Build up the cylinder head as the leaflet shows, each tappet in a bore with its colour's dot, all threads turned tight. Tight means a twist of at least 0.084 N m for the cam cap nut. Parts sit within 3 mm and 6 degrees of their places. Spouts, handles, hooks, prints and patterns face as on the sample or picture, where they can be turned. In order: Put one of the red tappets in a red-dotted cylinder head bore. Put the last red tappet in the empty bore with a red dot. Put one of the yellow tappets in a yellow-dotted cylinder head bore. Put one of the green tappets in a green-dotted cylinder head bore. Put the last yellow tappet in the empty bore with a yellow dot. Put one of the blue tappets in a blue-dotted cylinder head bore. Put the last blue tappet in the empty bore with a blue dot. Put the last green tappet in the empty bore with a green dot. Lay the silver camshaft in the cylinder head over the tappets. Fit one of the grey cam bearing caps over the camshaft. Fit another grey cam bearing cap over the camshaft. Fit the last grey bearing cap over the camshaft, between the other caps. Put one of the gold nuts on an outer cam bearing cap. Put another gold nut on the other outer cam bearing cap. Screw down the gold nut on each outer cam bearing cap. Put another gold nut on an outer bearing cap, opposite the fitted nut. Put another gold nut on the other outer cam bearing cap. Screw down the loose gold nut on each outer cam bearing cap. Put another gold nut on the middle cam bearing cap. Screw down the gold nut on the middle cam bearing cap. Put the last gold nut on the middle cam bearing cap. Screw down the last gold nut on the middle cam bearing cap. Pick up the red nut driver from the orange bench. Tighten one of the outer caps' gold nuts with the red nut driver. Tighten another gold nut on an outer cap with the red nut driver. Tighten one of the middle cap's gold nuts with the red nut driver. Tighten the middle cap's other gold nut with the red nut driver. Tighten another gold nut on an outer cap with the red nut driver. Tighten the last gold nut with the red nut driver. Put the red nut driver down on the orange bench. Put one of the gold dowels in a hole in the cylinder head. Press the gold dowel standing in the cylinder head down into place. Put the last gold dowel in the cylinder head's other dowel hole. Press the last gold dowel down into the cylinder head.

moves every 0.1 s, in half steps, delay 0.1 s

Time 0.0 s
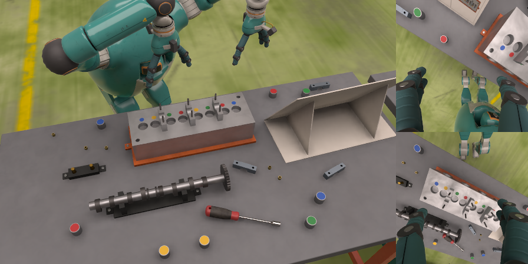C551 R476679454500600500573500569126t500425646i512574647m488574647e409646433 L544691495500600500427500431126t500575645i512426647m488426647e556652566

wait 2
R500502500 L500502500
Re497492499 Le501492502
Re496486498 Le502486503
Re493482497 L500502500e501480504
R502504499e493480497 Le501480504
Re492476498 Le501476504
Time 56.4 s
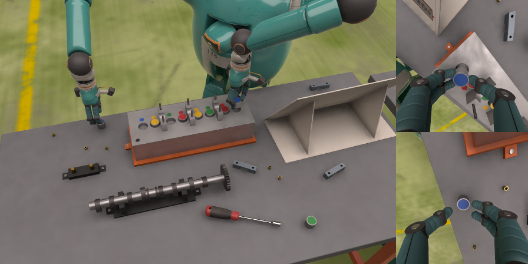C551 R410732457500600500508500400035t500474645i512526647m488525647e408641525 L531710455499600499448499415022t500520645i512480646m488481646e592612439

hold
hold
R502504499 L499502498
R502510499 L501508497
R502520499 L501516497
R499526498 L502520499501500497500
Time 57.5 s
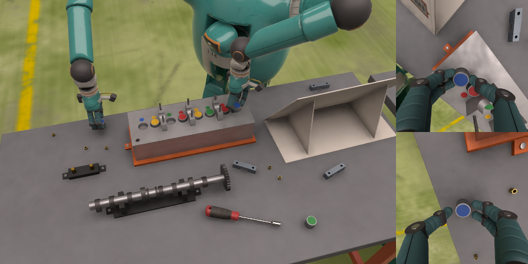C551 R410739457500600500507500400035t500474645i512526647m488525647e408645523 L531717455500600499448499415022t500520645i512480646m488481646e589615436

R500502500
hold
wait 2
Rt500508500i500491500m500491500 Lt500496499i500504499m500503499
Rt500502500i500498500m500498500 Lt500501500i500501500m500501500
Rt500504499i500496499m500496499 Lt500501500i500498500m500498500
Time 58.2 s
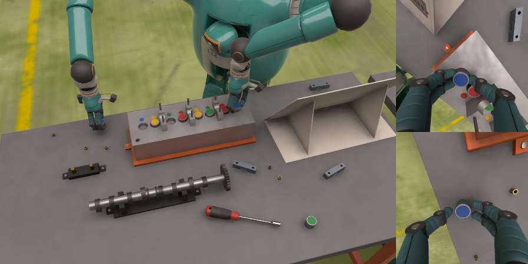C551 R410739457500600500508500400027t500477645i512522647m488522647e408645523 L531717455500600499448499415023t500520645i512480646m488480646e589615436

Rt500505500i500494499m500494499 L500500500t500502500i500497500m500497500
Rt500504500i500495500m500495500 Lt500503500i500496500m500496500
Rt500499500i500500501m500499500
Rt500503499i500498499m500498499 Lt500503500i500497500m500498500
Rt500508497i500495498m500495498 Lm500498500
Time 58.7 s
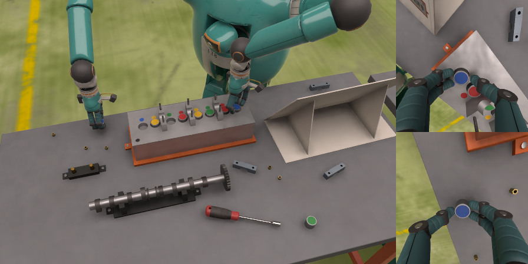C551 R410739457500600500508500400024t500478645i512519647m488520647e408645523 L531717454500600499448499415032t500525645i512475647m488476646e589615436

Rt500510496i500493497m500493497
Rt500509497i500494498 Lt500501500
R500498500t500510497i500493498m500492498 L500498500
R500494500t500509497 L500492500
R505484497 L502484496
R513472494 L506472491
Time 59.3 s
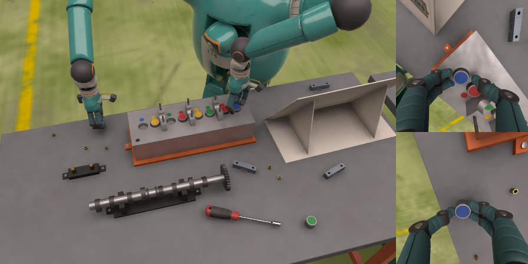C551 R410738457500600500508500400022t500480645i512519646m488519647e408645523 L531716454500600499448499415034t500526645i512475647m488475646e590614437

R525458490 L513460477500498500500
R539446483e512466492 L521450459
R555434474 L529444444500496500500e565490517
R566428472 L539442432e570494520
R571428469 L541438426500496500500
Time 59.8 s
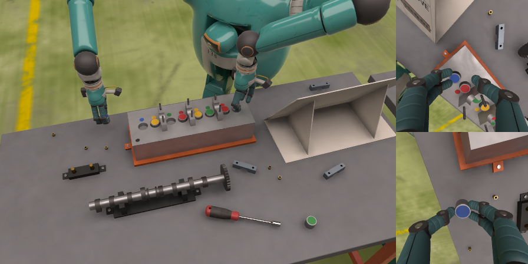C551 R420725452500600500508500400022t500480645i512519646m488519647e412636520 L536703444500600499450499414035t500526645i512475647m488475646e605612441

R575436468 L541438426500496500500
R578450466 L540440424499496498500
R585458461 L539438422499496498500
R585474461 L540442424499496498500
R576490465e539490454 L543450425499496498500
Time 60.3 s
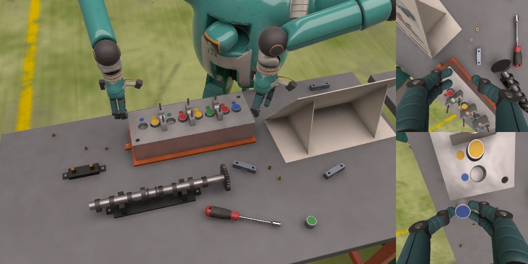C551 R442710443500600500508500400022t500480645i512519646m488519647e421631510 L547686424500600500453500412035t500526645i512475647m488475646e618614445

R560504474 L540470424500496500500e515506504
R539512483 L540496424500496500500e506508498
R519508489499500498500 L540520424497496499500
R505508497 L540548427499496498500
L538562428500496500500
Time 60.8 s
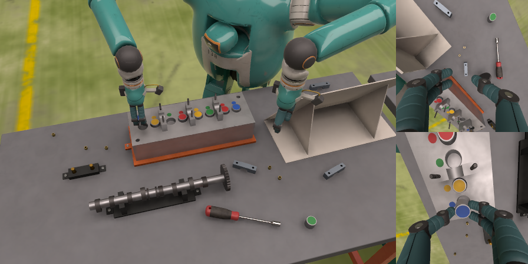C551 R453711437501600500507500400022t500480645i512519646m488519647e426631504 L559685403500600500456500410035t500526645i512475647m488475646e620618443

L539568430498496501500
L539568430497496499500
L539568430499496498500
L536570429500496500500
L536570429498496501500
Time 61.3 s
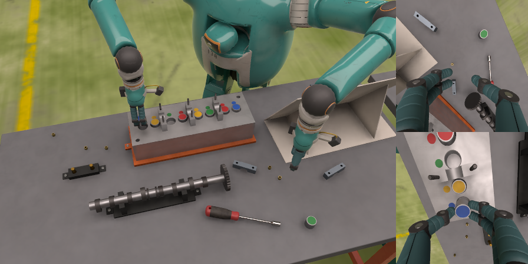C551 R453712437501600500507500400022t500480645i512519646m488519647e426631504 L569703384500600500459500409035t500526645i512475647m488475646e617628436

L538568431
L539568430497496499500e468544471
L535566435
L531564443500496500500
L524556457
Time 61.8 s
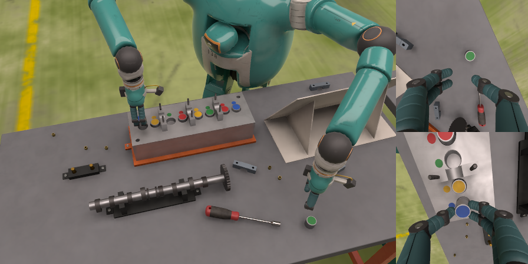C551 R453712437501600500507500400022t500480645i512519646m488519647e426631504 L579721365500600500462500407035t500526645i512475647m488475646e609641429

L515544473
L507526486
L504514495
hold
L500502500
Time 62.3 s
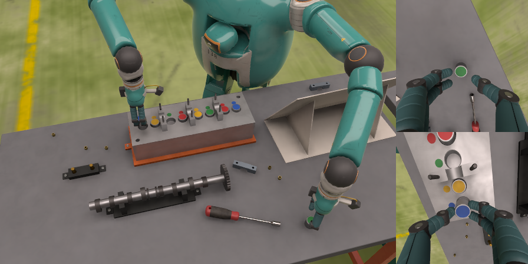C551 R453712437501600500507500400022t500480645i512519646m488519647e426631504 L582730360500600500463500407035t500526645i512475647m488475646e606648427

hold
hold
R502504499 L500504500
R502508499 L500510500
R501514497 L501522502499500498500
R499520498 L500528500
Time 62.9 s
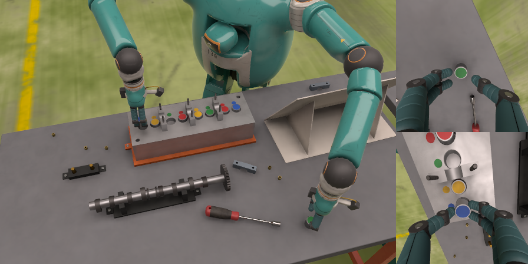C551 R453713437501600500507500400022t500480645i512519646m488519647e426632503 L582732360500600500463500407035t500526645i512475647m488475646e605649426

R499524498 L500530500
R500522500 L500526500
R500514500 L500518500
R500508500 L500510500
hold
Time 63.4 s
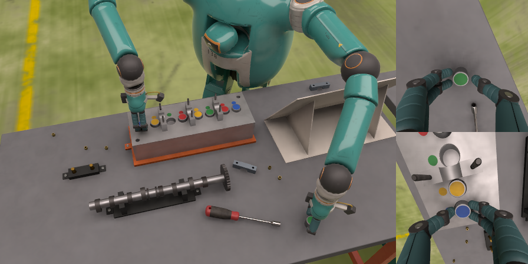C551 R453718437501600500507500400022t500480645i512519646m488519647e426634502 L582738360501600500463500407035t500526645i512475647m488475646e605652426

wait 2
Rt500504499i500496499m500496499 Lt500492500i500508500m500508500
Rt500501500i500499500m500500501 Lt500489500i500512500m500511500
Rt500499500i500502500m500502500 Lt500495500i500504500m500504500
Rt500498500i500503500m500503500 Lt500498499i500501499
R500502500501500502500t500497500i500504500m500504500 Lt500494497i500504498m500503498
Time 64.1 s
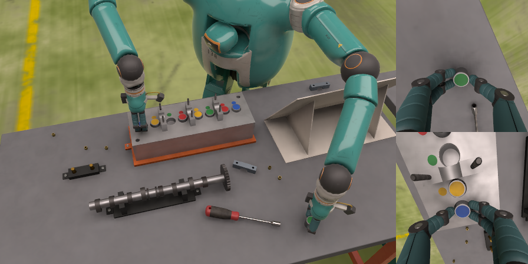C551 R453718437501600500507500400025t500478645i512520647m488520647e426634502 L582738360501600500463500407024t500521646i512480647m488480647e605652426

Rt500497500i500504500m500504500 Lt500492496i500506497m500506497
Rm500504500 Lm500506498
Rm500504500 Lt500491498i500508498m500507499
Ri500502500 Lm500507499
Lm500507498
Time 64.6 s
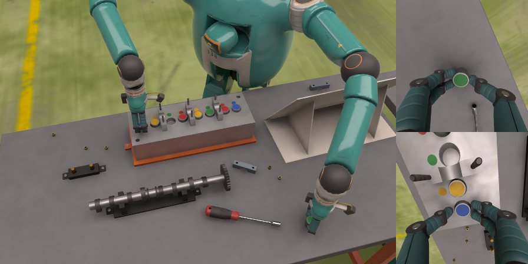C551 R453718437500600501507501400032t500475645i512524647m488525647e426634502 L582738360501600500463500407022t500520645i512480646m488480646e605652426

R500498500 L500498500
R500494500 L500494500
R501484502i500501500m500501500 L495486503
R499470506t500499500 L486478512498498501500
R496458515m500499500 L468472524498496501500
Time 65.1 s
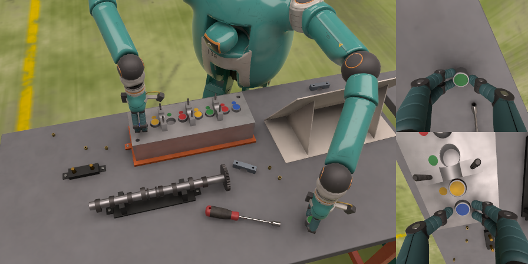C551 R453716437500600501508501400034t500475645i512526647m488526647e426633503 L581736361501600499463500407022t500520645i512481647m488481646e606649426

R491450530m500499500e488464535 L448468538500494500500
R486448551 L432466549502492499500
R478452571 L421464558500490500500e488450508
R474462583500500500500 L416468565501490502500e484450508
R472468590 L414466566501490502500
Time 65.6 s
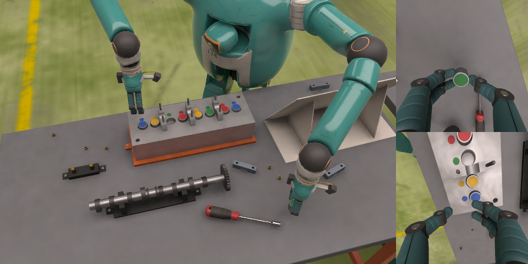C551 R450703450500600500507500400035t500474645i512526647m488525647e419624518 L565728373500600499470499405022t500520645i512481647m488481646e604637429

R471474592 L414466566502490499500
R470476595 L415466563502490499500
R472476594e472492597 L413466564501490502500
R473478591e478496592 L416466565501490502500
R476480579 L416466565500490500500
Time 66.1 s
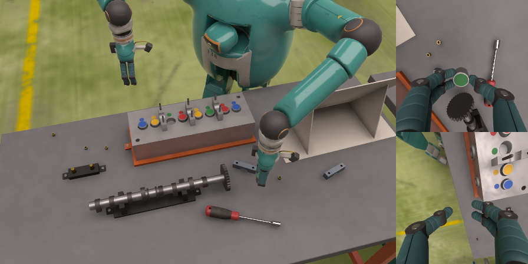C551 R442696475500600499507499400035t500474645i512526647m488525647e410622544 L542719391500600499479499402022t500520645i512481647m488481646e595627430

R481484561 L415466563500490500500
R487492541 L415470563503490501500
R494496519 L415466563501490502500
R499498506 L415466563501490502500
L415466563500490500500e431472520
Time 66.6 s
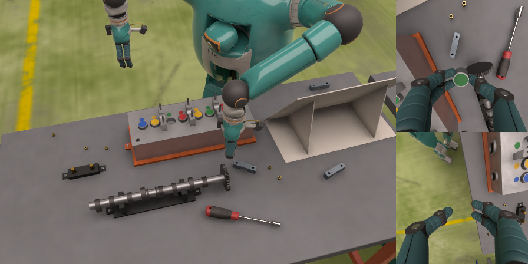C551 R439693487500600500507500400035t500474645i512526647m488525647e408623555 L519710408500600499489499401022t500520645i512481647m488481646e581620434

L415468563500490500500
R498500501 L415468563500490500500
L415468563501490502500
L415476563501490502500
L416490562501490502500
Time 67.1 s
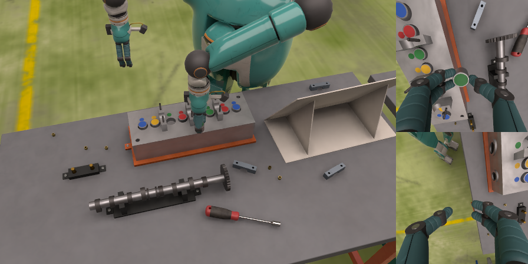C551 R438693488500600500507500400035t500474645i512526647m488525647e408624555 L495701426500600499498499400022t500520645i512481647m488481646e562615441

L418504561500490500500
L428520554500492500500
L444534543500494500500
L463540528501496502500
L482536512
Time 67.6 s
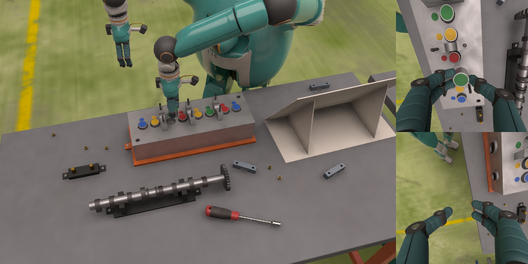C551 R438693488500600500507500400035t500474645i512526647m488525647e408624555 L477706440500600499506499400022t500520645i512481647m488481646e545620447

L493526505
L498512501
L500504500
hold
hold
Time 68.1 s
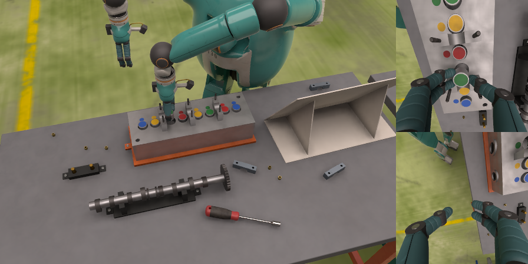C551 R438693487500600500507500400035t500474645i512526647m488525647e408624555 L475710441499600500506500400022t500520645i512481647m488481646e543622446

hold
L502502499
L503508501499500498500
L504516499
L503522501
L502522499
L500522500
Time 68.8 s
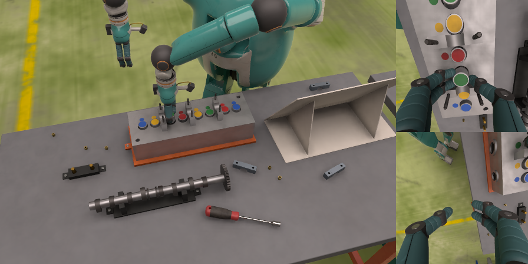C551 R438693488500600500507500400035t500474645i512526647m488525647e408624555 L476714441500600499506499400022t500520645i512481647m488481646e543624446

L500516500
L500508500
L500502500
hold
hold
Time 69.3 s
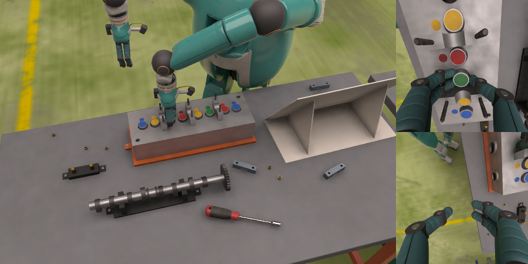C551 R438693488500600500507500400035t500474645i512526647m488525647e408624555 L476717441500600499506499400022t500520646i512481646m488481646e542625446

R494500495500502500500t500491500i500508500m500508500 Lt500495498i500503499m500503499
R487500485500504500500t500490500i500509500m500510500 Lt500501500i500501500m500501500
R475500471500506500500m500508500 L500496500t500502500i500499500m500499500
R465500459500508500500e504496473 L500492500t500502500i500497500m500497500
R458500453500510500500e505496468 L499482498t500503500i500496500m500496500
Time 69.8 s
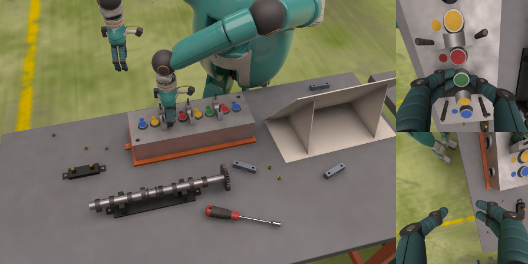C551 R433693482500600500503500400053t500464645i512534647m488534647e408623551 L476716441500600499506499400026t500522646i512479647m488479646e542625446

R460498455498510501500e504496471 L501472497t500504500i500496500m500495500e503482508
R470500467498508501500 L502460492500502500500i500497500m500497500
R482500481 L503448486500506500500i500498500
R492502491500502500500 L504450481500510500500
L503452476500512500500
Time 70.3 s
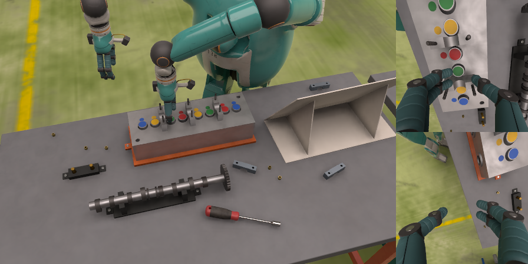C551 R426693474500600500497500400053t500464645i512535647m488534647e409623546 L476705438500600499502499400034t500526646i512475647m488475646e545620447

L504464478500510500500
L504478485502506499500
L502490492
L501498497500502500500
hold
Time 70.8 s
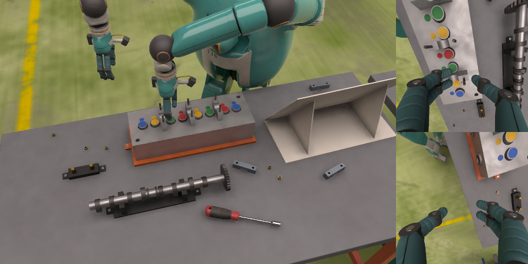C551 R426693474500600500497500400053t500464645i512535647m488534647e409623546 L477700434500600500496500400034t500526646i512475647m488475646e547619446

hold
B500499501
B502497508
B506492520
B511486535
R496502498 B515480549
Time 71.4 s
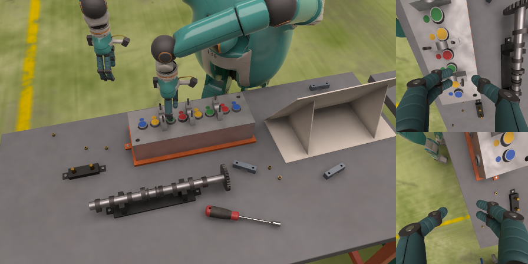C551 R427692469499600500501500400053t500464645i512535647m488534647e405623538 L479699432500600499500499400034t500526646i512475647m488475646e549619446

B519476560
B521473567
B522472571
B523471573
B523472571
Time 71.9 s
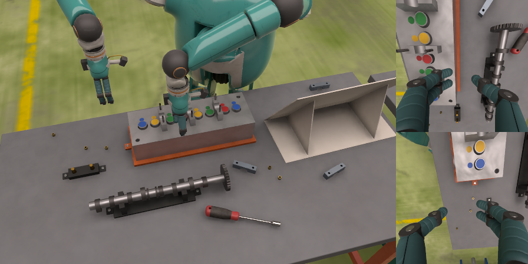C551 R429693440500600500525500403053t500464645i512535647m488534647e392623500 L489699416500600499524499403034t500526646i512475647m488475646e554619446

B521474566
B518478558
B514482548
B510486535
B506492520
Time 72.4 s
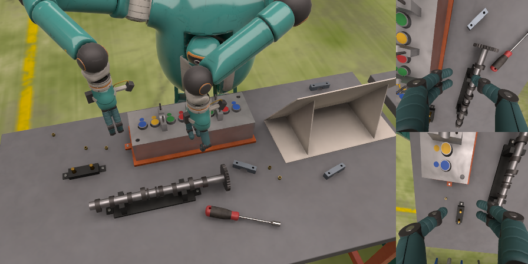C551 R438693414500600500546500411053t500464645i512535647m488534647e389623467 L502700403500600500545500411034t500526646i512475647m488475646e558619448

hold
hold
hold
hold
hold
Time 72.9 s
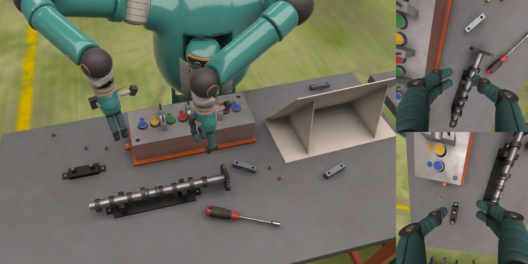C551 R440692412500600500548500412053t500464645i512535647m488534647e389623466 L504699403500600500547499412034t500526646i512475647m488475646e559619448

hold
L500500500
hold
hold
hold
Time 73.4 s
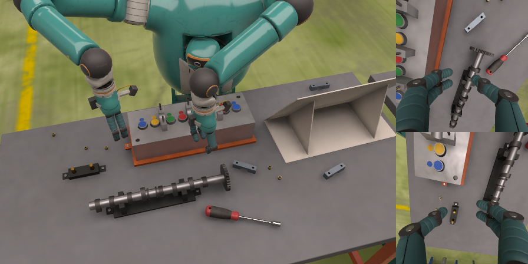C551 R440693412500600500547500412053t500464645i512535647m488534647e389623466 L503700403500600500547499412034t500526646i512475647m488475646e559619448

R498506489500502500500 L504508495500504500500t500501500i500499500m500499500
R495514479500504500500 L508520487500508500500
R489528459500506500500 L515538475500514500500m500499500
R484540441500510500500 L522552465500520500500
R480552424500514500500 L526566460500524500500
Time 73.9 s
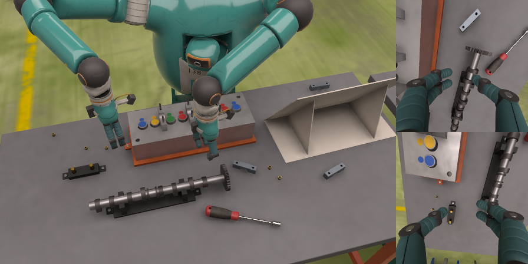C551 R438698403500600500543500410053t500464645i512535647m488534647e391626461 L507707398500600500537500407036t500527646i512474647m488474647e559625444

R479556415500516500500 L526568460500524500500
R476558412500516500500e540530449 L519556470500518500500
R476558412500514500500e546534447 L511540480500512500500
R479556420498514501500 L506522491
R482556430498512501500 L503510498
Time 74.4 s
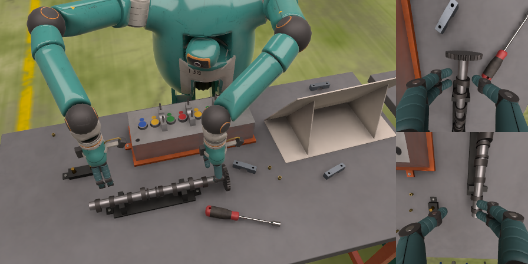C551 R431714381500600501530501405053t500464645i512535647m488534647e402635446 L511720391500600501524500403036t500527646i512474647m488474647e560636440

R487544446497510499500
R491534465
R496518483500502500500 L498500501
R498508494500502500500
hold
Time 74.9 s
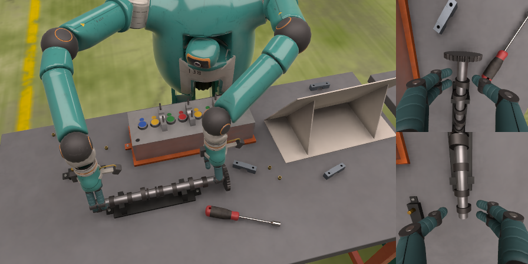C551 R429722372500600501525501403053t500464645i512535647m488534647e408643440 L511720391500600500524500403036t500527646i512474647m488474647e560636440

hold
hold
R503504501 L503504501
R504510499 L504510499498500501500
R507520500 L506520501
R506526498498500501500 L506526501
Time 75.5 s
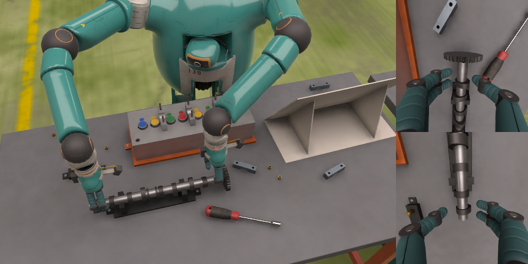C551 R430723372500600501525501403053t500464645i512535647m488534647e408644440 L511722391500600499524500403036t500527646i512474647m488474647e561637440

R503530501 L506530501
R500530500 L502530499
R500528500 L500530500
R500524500 L500526500
R500518500 L500518500
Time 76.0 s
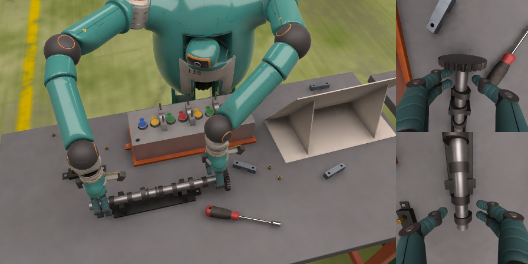C551 R430731372500600500525500403053t500464645i512535647m488534647e408648439 L512730391500600500524500403036t500527646i512474647m488474647e560641439

R502508499e504498499 L500508500
R500502500
R500500500
hold
hold
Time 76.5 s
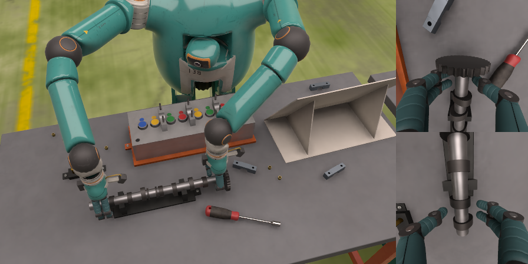C551 R430733372500600500525500403053t500464645i512535647m488534647e409648439 L512732391500600499524500403036t500527646i512474647m488474647e560642439

hold
Rt500505500i500495500m500495500 Lt500494500i500505500m500505500
hold
Rt500505500i500495500m500495500 Lt500494500i500505500m500505500
Rt500505500i500495500m500495500 Lt500494500i500506500m500505500
Rt500505500i500495500m500495500 Lt500494500i500505500m500505500
Rt500505500i500495500m500495500 Lt500499500i500506500m500505500
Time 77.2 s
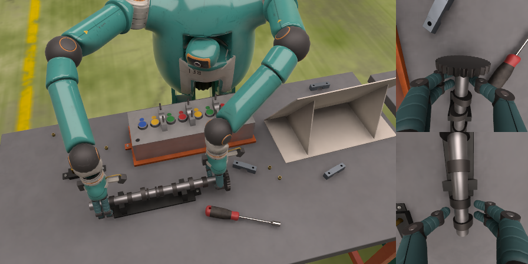C551 R430733372500600500525500403040t500471645i512528647m488528647e409648439 L512732391500600499524499403022t500520646i512480647m488480647e560642439

Rt500505500i500495500m500499500 Lt500495498i500504499m500503499
Rt500505500i500495500 Lt500487495i500509497m500508497
Rt500505500i500495500 Lt500479491i500514494m500513495
Rt500505500i500495500 Lt500477489i500516493m500515494
Rt500505500i500495500 Li500517493m500516494
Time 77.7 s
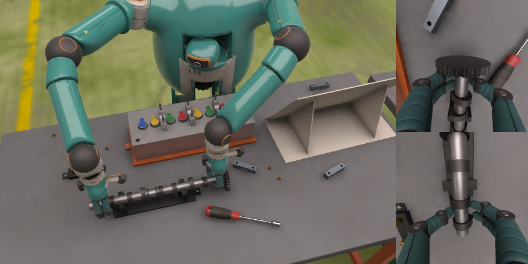C551 R430733372500600500525500403029t500478646i512521647m488527647e409648439 L512732391500600500524500403019t500518646i512482647m488482646e560642439

Rt500504499i500497499m500495499 Lt500478490
Rt500512495i500491496m500489497
Rt500519491i500484494m500483495
Rt500520491i500483494m500483495
Rt500520491i500483494m500482495
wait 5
R501496502 L500496500
hold
hold
R501492502 L498492501
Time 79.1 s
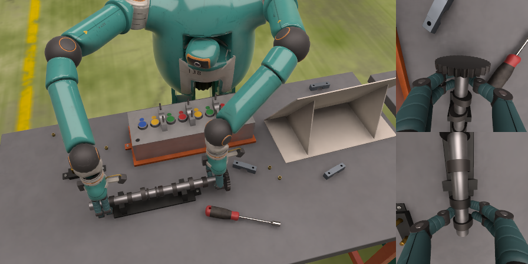C551 R430733372500600500525500403024t500481645i512520646m488525646e409648439 L512732391500600500524500403018t500517645i512482647m488482646e560642439

R501486502 L498486501
R500476500 L498476501
R501466502 L501464502
R503456508 L502454506
R506452513 L505452514
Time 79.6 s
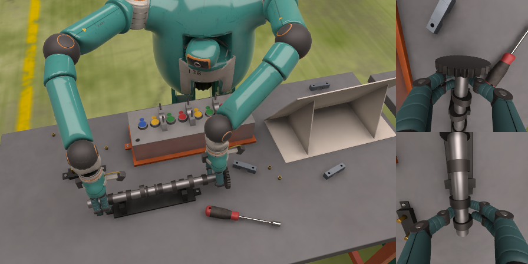C551 R430727372500600500525500403025t500481645i512520646m488525646e408645440 L512726391500600500524500403018t500518645i512482647m488482646e561638440

R511454527 L511454527
R517460542 L517460542
R524462556e473462528 L524462556
R528464566e474458532 L528462566
R530464572e473458535 L530464572
